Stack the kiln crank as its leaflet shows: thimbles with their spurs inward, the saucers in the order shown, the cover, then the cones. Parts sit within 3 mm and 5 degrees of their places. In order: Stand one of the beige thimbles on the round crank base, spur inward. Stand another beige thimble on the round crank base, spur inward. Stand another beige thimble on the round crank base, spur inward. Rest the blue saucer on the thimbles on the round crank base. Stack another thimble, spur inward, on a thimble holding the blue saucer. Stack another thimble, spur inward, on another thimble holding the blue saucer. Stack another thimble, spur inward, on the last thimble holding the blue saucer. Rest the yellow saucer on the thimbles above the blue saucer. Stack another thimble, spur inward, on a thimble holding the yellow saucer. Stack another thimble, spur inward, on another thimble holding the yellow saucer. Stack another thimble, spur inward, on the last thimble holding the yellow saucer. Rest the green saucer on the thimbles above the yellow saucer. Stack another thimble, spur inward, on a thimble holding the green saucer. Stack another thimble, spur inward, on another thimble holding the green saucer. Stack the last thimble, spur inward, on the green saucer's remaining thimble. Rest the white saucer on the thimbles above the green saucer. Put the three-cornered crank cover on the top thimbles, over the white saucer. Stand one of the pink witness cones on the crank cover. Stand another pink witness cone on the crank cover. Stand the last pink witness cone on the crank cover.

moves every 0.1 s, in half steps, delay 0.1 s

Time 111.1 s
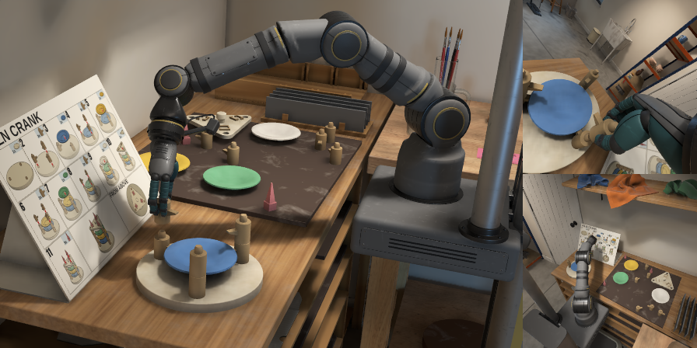C523 R467655572500600500484500401021t513522604i518555605m504556605e542584613

hold
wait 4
R500508504499500498500
R499518505498500497500
R499528505
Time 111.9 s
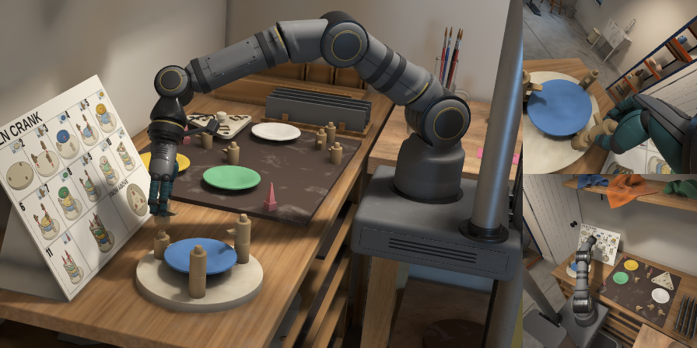C523 R467655572500600500484500401021t513522604i518555605m504556605e542585613

R500528504
R501526502
R501520502
R501518502
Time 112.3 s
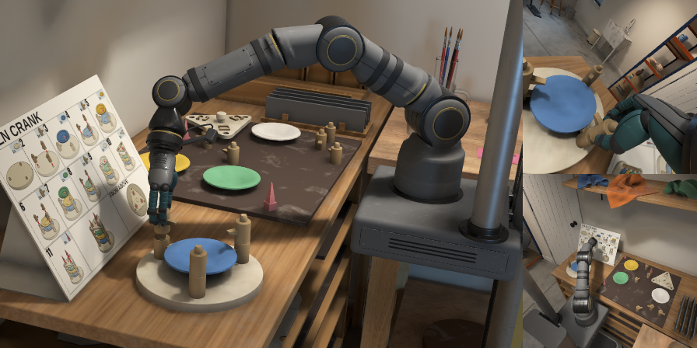C523 R467660572501600499484499401021t513522604i518555605m504556605e540587613

R499514503
hold
R501502502
Rt500516495i500489497m500495499
